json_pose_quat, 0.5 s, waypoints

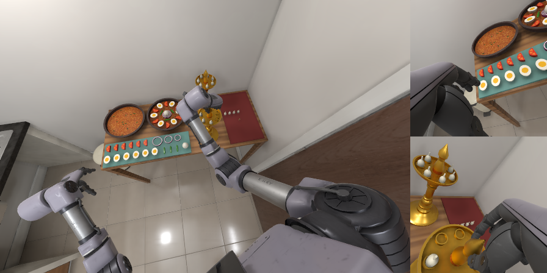R 560 -311 1145, 1 -1 -100, 27 -96 2, 11, tips 13 28 124, 22 63 126, 5 45 63, -12 43 56, -28 40 51. L 583 361 1063, -7 -3 -100, -99 11 7, 96, tips 15 12 123, 26 -105 124, 5 -106 125, -16 -106 122, -40 -102 103. Base. Camera 210 -34 1744, 35 -24 -90, -57 -82 0
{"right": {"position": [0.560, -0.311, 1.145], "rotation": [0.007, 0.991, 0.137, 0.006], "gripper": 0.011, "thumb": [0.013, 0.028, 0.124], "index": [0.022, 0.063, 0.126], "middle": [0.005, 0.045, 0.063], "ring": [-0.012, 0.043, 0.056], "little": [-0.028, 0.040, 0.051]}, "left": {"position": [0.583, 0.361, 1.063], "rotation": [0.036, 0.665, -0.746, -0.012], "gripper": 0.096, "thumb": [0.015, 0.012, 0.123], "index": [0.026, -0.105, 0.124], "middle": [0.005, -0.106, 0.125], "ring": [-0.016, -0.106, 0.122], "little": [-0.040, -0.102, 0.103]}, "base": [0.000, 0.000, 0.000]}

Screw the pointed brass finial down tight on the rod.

{"right": {"position": [0.559, -0.310, 1.145], "rotation": [0.014, 0.999, -0.051, 0.002], "gripper": 0.000, "thumb": [0.021, 0.057, 0.113], "index": [0.019, 0.035, 0.112], "middle": [0.005, 0.044, 0.063], "ring": [-0.012, 0.042, 0.056], "little": [-0.027, 0.040, 0.051]}, "left": {"rotation": [0.036, 0.665, -0.746, -0.011]}}
